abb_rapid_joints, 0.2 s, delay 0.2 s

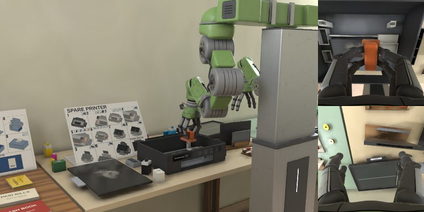R joints 29 -9 81 42 116 152 -2, 464 -408 214, 0 0 -100, 0 100 0, 126, tips 18 -74 147, 18 74 147, -18 74 147, -18 -74 147. L joints -26 -47 86 67 37 -120 155, 401 62 131, 15 0 -99, -1 -100 -1, 21, tips 18 18 145, 18 -19 146, -18 -19 146, -18 18 145. Torso joints 751. Base. Camera -896 1134 567, 81 -56 -17, -57 -82 0
T_ROB_R: MoveAbsJ [28.7,-8.9,80.8,42.5,116.3,152.2,-2.4], vmax, fine, tool0;
T_ROB_R: g_MoveTo 126.1;
T_ROB_R: Set_thumb [18.4,-73.8,146.7];
T_ROB_R: Set_index [18.4,73.7,146.7];
T_ROB_R: Set_middle [-18.4,73.7,146.7];
T_ROB_R: Set_ring [-18.4,-73.7,146.7];
T_ROB_L: MoveAbsJ [-25.8,-47.5,86.0,66.8,37.1,-120.4,155.3], vmax, fine, tool0;
T_ROB_L: g_MoveTo 20.7;
T_ROB_L: Set_thumb [18.5,17.8,145.1];
T_ROB_L: Set_index [18.4,-18.9,145.7];
T_ROB_L: Set_middle [-18.4,-18.6,145.6];
T_ROB_L: Set_ring [-18.4,18.1,145.3];
Set_torso [750.7];
Set_base [0.0,0.0,0.0];

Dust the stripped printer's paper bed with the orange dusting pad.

T_ROB_R: MoveAbsJ [28.7,-9.0,80.9,42.6,116.2,152.2,-2.3], vmax, fine, tool0;
T_ROB_L: MoveAbsJ [-26.1,-45.8,78.7,65.8,32.1,-111.2,151.4], vmax, fine, tool0;
T_ROB_L: g_MoveTo 5.9;
T_ROB_L: Set_thumb [18.4,-15.8,124.3];
T_ROB_L: Set_index [18.4,29.4,110.7];
T_ROB_L: Set_middle [-18.4,29.5,110.6];
T_ROB_L: Set_ring [-18.4,-29.7,110.6];
Set_base [0.0,-0.1,0.0];
